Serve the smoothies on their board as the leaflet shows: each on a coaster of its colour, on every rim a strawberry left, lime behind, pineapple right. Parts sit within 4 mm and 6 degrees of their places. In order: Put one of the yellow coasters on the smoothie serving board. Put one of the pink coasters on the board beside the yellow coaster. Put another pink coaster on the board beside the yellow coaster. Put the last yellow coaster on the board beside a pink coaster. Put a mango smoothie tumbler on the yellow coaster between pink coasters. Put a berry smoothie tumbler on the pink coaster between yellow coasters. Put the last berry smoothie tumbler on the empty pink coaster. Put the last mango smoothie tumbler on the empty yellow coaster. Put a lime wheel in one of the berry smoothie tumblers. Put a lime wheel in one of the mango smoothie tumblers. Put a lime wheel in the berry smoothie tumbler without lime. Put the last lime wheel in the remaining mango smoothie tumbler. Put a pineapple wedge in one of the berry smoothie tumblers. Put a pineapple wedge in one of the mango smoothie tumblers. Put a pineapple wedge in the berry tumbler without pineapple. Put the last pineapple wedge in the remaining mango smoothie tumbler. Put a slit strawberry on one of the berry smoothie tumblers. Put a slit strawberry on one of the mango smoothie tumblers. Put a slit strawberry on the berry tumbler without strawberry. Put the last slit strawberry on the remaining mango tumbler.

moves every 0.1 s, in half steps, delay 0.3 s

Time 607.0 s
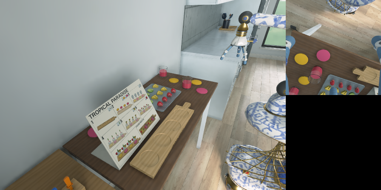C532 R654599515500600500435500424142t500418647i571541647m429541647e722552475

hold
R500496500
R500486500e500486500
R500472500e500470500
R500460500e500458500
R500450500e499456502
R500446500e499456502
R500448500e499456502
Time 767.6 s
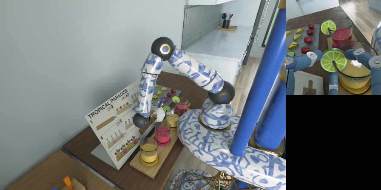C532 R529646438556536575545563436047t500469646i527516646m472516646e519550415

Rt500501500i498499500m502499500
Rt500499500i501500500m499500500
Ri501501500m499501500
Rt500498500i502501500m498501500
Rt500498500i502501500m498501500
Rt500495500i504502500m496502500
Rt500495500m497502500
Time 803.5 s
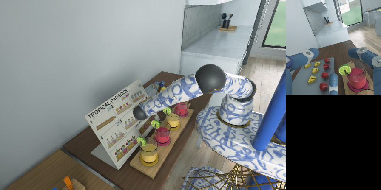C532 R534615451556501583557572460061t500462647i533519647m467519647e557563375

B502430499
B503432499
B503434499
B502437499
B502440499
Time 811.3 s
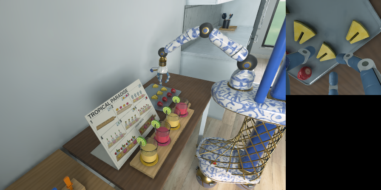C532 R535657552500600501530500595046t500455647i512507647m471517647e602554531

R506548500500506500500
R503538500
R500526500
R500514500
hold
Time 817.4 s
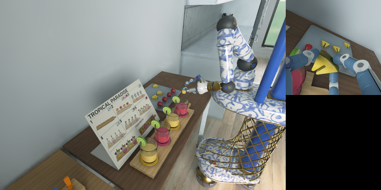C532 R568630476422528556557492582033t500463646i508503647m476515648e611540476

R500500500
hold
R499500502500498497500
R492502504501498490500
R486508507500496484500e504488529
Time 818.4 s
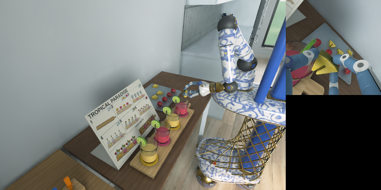C532 R565634473420535549543475587033t500463646i508503647m476515648e610539479

R501520498
R501524498
R500526500
R500522500
R500516500
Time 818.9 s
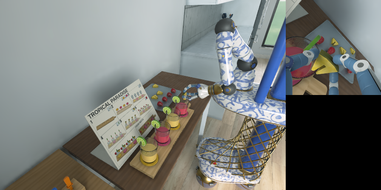C532 R565639473421536549543475587033t500463646i508503647m476515648e607543477

R500508500
hold
Rt500498500i495499497
Rt500497501i493499496
Rt500489500i505505500m492504500
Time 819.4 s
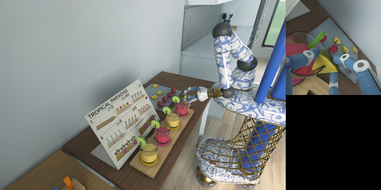C532 R565643473421536549543475587033t500464646i508503647m476515648e604547475

Rt500486500i505505500m492505500
Rt500494500i505504500m492505500
R500500500t500501500i507503501m495503500
Rm498501499
Ri504502501m500499499
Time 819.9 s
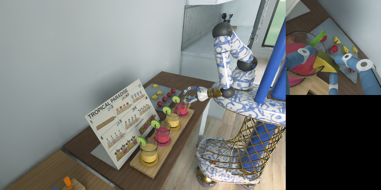C532 R565643473421536549543475587050t500451647i511507646m469519648e604547475

hold
hold
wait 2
R511488493t500503500i520512500m496502500
R522474487t500500499i523513500m493504500
R530460483497502500500t500499500
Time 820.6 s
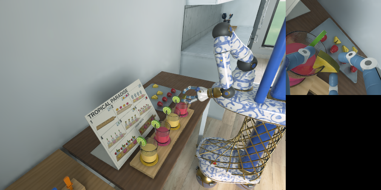C532 R565643473421536549543475587052t500455647i516509647m468519647e604547475

R532454490493508502500t500499500
R536460517485522508500
R537470547474538515500
R529482574464554522500
R522490592457564526500e513478547
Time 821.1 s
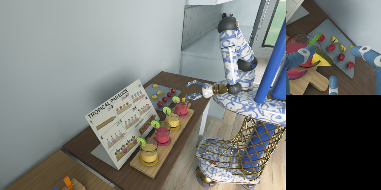C532 R572634472423537552549481585074t500455647i539522647m461522647e612539476

R512498594456570531500
R503500586458574535500
R495500577461574540500
R492500569464574540500
R487500562467574543500
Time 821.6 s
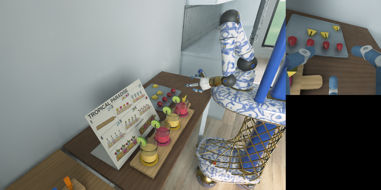C532 R578631494449545573586524546074t500455647i539522647m461523647e616533487

R484500560471574544500
R482502555474574543500
R482500553475574545500
R480500549480574546500
R480502549484574547500
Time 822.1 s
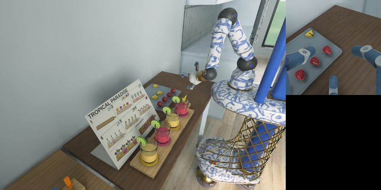C532 R575632510483555582575561475074t500455647i539522647m461523647e616532496

R478502547487574547500
R480502546488576545500
R480504543490576546500
R477504543493576546500
R477504543495578543500e487514534
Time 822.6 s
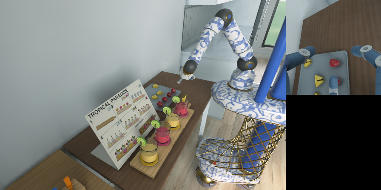C532 R571633522512566574512573433074t500455647i539522647m461523647e614534503

R477506543496578541500e487516534
R477506543499578541500e490516531
R478506542499580541500
R477506543502580541500
R475508542502580538500
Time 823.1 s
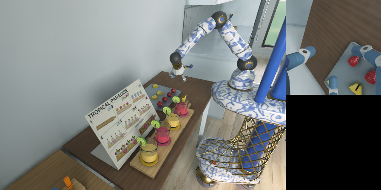C532 R565635533530578555439560449074t500455647i539522647m461523647e610538511

R474510541503582537500
R474510543504582535500
R473512545504582535500
R470512545504582535500
R469516547504584532500
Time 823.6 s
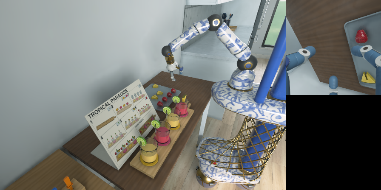C532 R559637543534588532406532512074t500455647i539522647m461523647e607542518

R467516548504584529500
R463520553504584529500
R459524555504584529500
R454528561501586530500
R449534564501584530500
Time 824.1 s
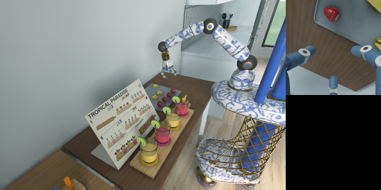C532 R549642555525596512436507577074t500455647i539522647m461523647e604548525

R446542567501580527500
R447550563501572524500
R460548547500556518500
R476540529498538514500
R490524512501518508500
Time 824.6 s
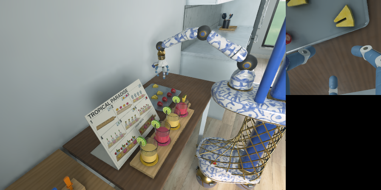C532 R535652570507600500505499600074t500455647i539522647m461523647e599562535

hold
hold
hold
hold
B505508500
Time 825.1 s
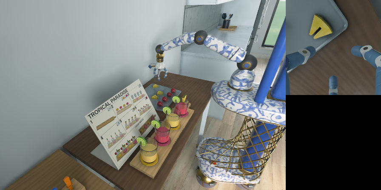C532 R532657574500600500522500597074t500455647i539522647m461523647e598567537

B513519500
B520528500
B519528500
B512519500
hold
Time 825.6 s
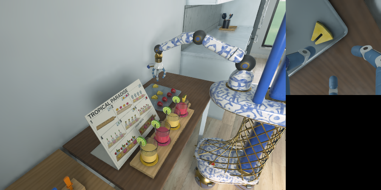C532 R524657571500600500522500598074t500455647i539522647m461523647e591566534

hold
hold
hold
hold
hold
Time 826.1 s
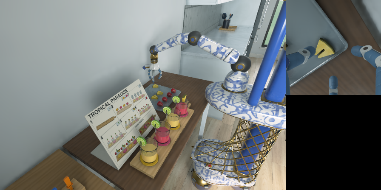C532 R519657569500600500522500598074t500455647i539522647m461523647e586566532

Rt500501500i492496500m508495500
Ri495497503m510494500
Ri495497502m510494499
Rt500501500i494497502
Ri493496501m503498500
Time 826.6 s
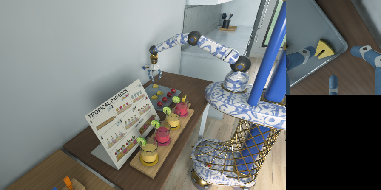C532 R519657569500600500522500598067t500456647i535520648m466520647e585566532

Ri493496501
Ri492495500
Ri491495499
Ri491495499
Ri491495498
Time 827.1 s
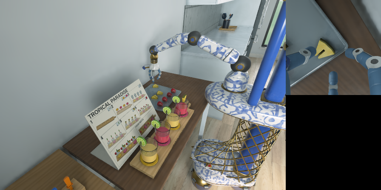C532 R519657569500600500522500598055t500457647i527515650m472516647e585566532

Ri491495498
Ri491495498
hold
hold
hold
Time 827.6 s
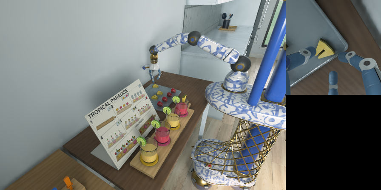C532 R519657569500600500522500598045t500457647i514508648m472516647e585566532

hold
R498498499
hold
hold
hold
R498516496
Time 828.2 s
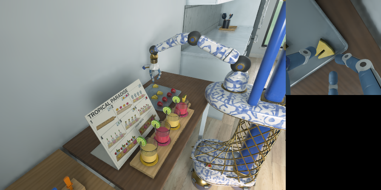C532 R519657569500600500522500598042t500457647i510506647m472516647e585566532

R498534490
R496546489
R495546490
R498540493
R500532497
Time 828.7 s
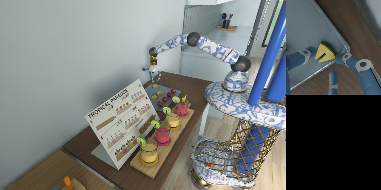C532 R518663567500600500522500598042t500457647i510506647m472516647e584569531

R500516500
R500506500
hold
hold
R497502500
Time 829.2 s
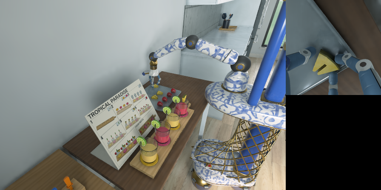C532 R518670567500600500522500598042t500457647i510506647m472516647e583573532

R494506498
R494506498
hold
hold
Rt500506500i495497499m507496500
Ri492496498m508496500
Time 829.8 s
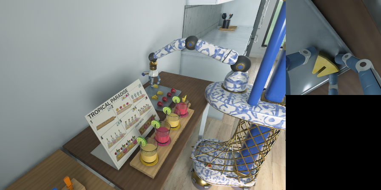C532 R517671566500600500522500598042t500457647i510506647m472516647e582574531

Rm508496500
Rt500503500i495497498m509496499
R500502500t500505500i495497496m510495498
Rt500506499m512494496
Rt500508498m512494495
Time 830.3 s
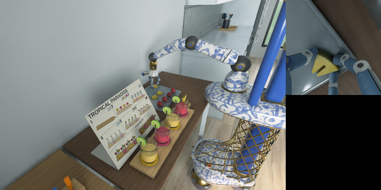C532 R517670566500600500522500598034t500460647i507504647m476514648e582574531

Rt500510497i493498495
Rt500511497i491497495
hold
hold
R500488500
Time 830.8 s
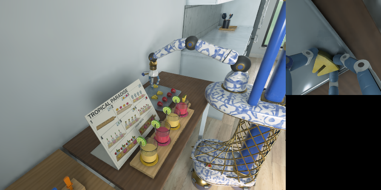C532 R517671566501600500522500598032t500462647i508504646m478514647e582574531

R500474500
R498456496
R493442486
R483428465
R474418441499500502500
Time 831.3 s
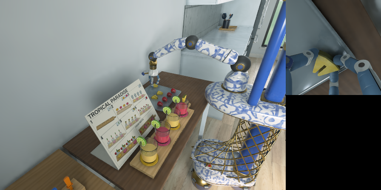C532 R517667566500600500522500598032t500463646i507504646m478514647e583571531

R469416422499498507500
R468420410497494513500
R472426403495490522500
R476432398493488530500
R485440393489490538500
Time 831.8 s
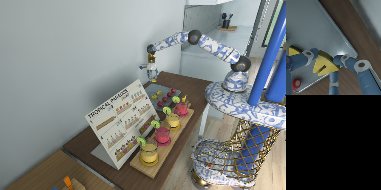C532 R511648552496600500521501598032t500463646i507504646m478514647e585558521

R494450386487490544500
R506460382487494549500
R514470381487498552500
R525478380490504552500
R535486381494512550500
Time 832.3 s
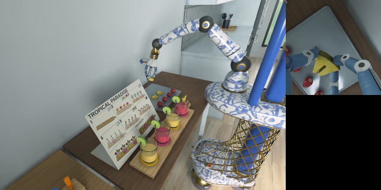C532 R506632524466593490509513599032t500463646i507504646m478514647e601536513

R546492380503522547500
R554498380511526540500
R558500381520528535500
R563500385527532530500
R569502391533532526500
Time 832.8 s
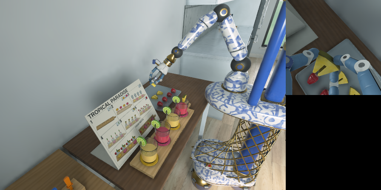C532 R514628493428569494512520597032t500463646i507504646m478515647e615526507

R573504394539530522500
R576506394540526518500
R578506395537522515500
R574510403532518514500
R567514415527514512500
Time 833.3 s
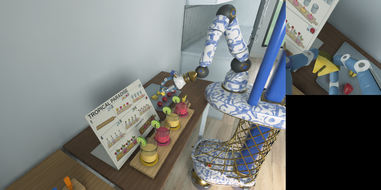C532 R532627466416546530533500594032t500463646i507504646m478515647e606531481

R546520436521512510500
R524524460513508506500
R508518481507504504500
hold
hold
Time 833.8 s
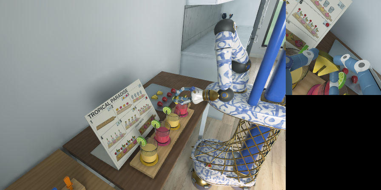C532 R548630445418528550546482587032t500463646i507504646m478515647e599545458

hold
R493512502494502500500
R489522504490504499500
R489524504490504499500
R494520500
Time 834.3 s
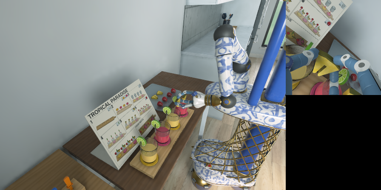C532 R548631444418526551547481586032t500463646i507504646m478515647e598547456

R498520499
R500520500
R500526500
R500528500
R500524497
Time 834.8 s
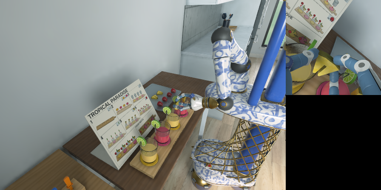C532 R547637444419529551549486586032t500463646i507504646m478514647e596551455

R500518497
R500510500
hold
Rt500499501i496498499m508494497
Rt500498501i494496498m506495497
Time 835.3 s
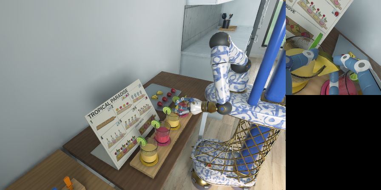C532 R547643444419529551549486586032t500463646i508504646m479515647e594555453

Rt500490500i505503500m492505500
Rt500487499i505505500m493504500
Rt500488498i504507500m493505500
Rt500499499i504506499m491505500
Rt500505500i504503499m494502500
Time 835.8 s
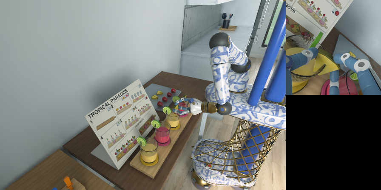C532 R547643444419529551549486586039t500457647i511505647m477516647e594555453

Ri503500500
Rm499499500
hold
hold
hold
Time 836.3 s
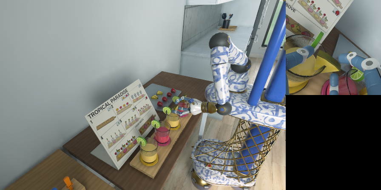C532 R546644444419529551549486586053t500454646i516510646m468520647e594555453

R512488492t500503500i520511500m496502499
R524476487t500500501i523513500m493503499
R532458480497498500500i520511500m494503500
R532446480493498499500t500499500
R517436489486496498500
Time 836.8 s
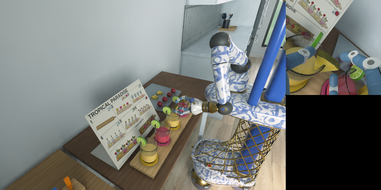C532 R549641443419529551549486586063t500456646i529517647m465521646e595553452

R493434502477494499500
R457444526469492497500
R425462549459488496500
R405478566450482494500
R400488575444476492500
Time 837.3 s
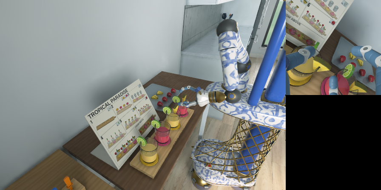C532 R549626441417538542545499589074t500455646i539522647m461523647e604538464

R406494580444472489500
R413498581445468488500
R421502585452464483500
R428506591460460476500
R434508604473460467500
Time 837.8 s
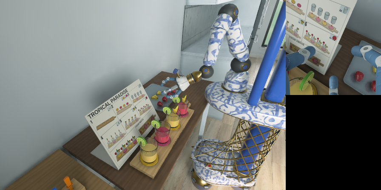C532 R524624458416555502528539588074t500455646i539523647m461523647e613526492

R437510615484464460500
R450518618496470455500
R466528615507478451500
R484538609517488449500
R499548601524496450500
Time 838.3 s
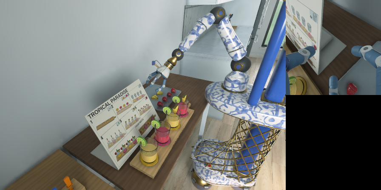C532 R509627483442574467516550585074t500455646i539523647m461523647e610534523

R511560598530504452500e440542478
R519570592531510453500e439548480
R523582582530512458500
R523586566527512465500
R516574543521510476500
